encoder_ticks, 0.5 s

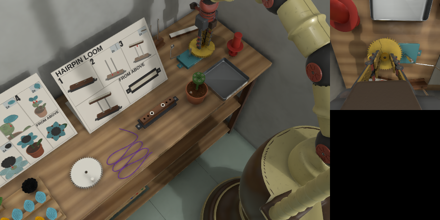R joints 4 45 24 64 0 47 160, 745 -43 60, -1 0 -100, -28 96 1, 31. Torso joints 261. Base. Camera -13 569 1145, 42 -24 -87, -47 -88 1
2089,2560,2316,2780,2051,2585,3868,31,261,0,0,2048

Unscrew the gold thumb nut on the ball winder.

2088,2559,2317,2782,2051,2585,3946,18,261,0,0,2048
